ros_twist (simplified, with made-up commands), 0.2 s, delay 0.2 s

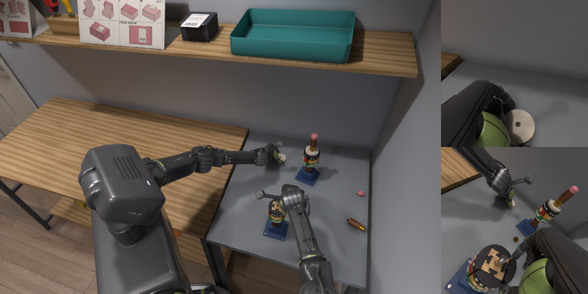R 503 96 948, -5 3 -100, 60 80 -1, 27, tips 15 17 125, 15 76 125, 6 43 73, -10 40 65, -21 39 58. L 690 444 776, 59 -12 -80, -21 -98 0, 45, tips 15 -5 124, 15 -88 125, 6 -43 74, -10 -40 66, -21 -39 59. Base. Camera 160 -393 1889, 18 67 -72, 92 -37 -11

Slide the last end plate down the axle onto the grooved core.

right_twist: {linear: {x: 0.000, y: 0.000, z: 0.000}, angular: {x: 0.00, y: 0.00, z: 0.00}}
right_gripper: {position: 0.025}
right_thumb: {thumb_x: 0.000, thumb_y: 0.000, thumb_z: 0.000}
right_index: {index_x: 0.000, index_y: 0.000, index_z: 0.000}
right_middle: {middle_x: 0.000, middle_y: 0.000, middle_z: 0.000}
right_ring: {ring_x: 0.000, ring_y: 0.000, ring_z: 0.000}
right_little: {little_x: 0.000, little_y: 0.000, little_z: 0.000}
left_twist: {linear: {x: 0.000, y: 0.000, z: 0.000}, angular: {x: 0.00, y: 0.00, z: 0.00}}
left_gripper: {position: 0.044}
left_thumb: {thumb_x: 0.000, thumb_y: 0.000, thumb_z: 0.000}
left_index: {index_x: 0.000, index_y: 0.000, index_z: 0.000}
left_middle: {middle_x: 0.000, middle_y: 0.000, middle_z: 0.006}
left_ring: {ring_x: 0.000, ring_y: 0.000, ring_z: 0.000}
left_little: {little_x: 0.000, little_y: 0.000, little_z: 0.000}
cmd_vel: {linear: {x: 0.000, y: 0.000}, angular: {z: 0.00}}
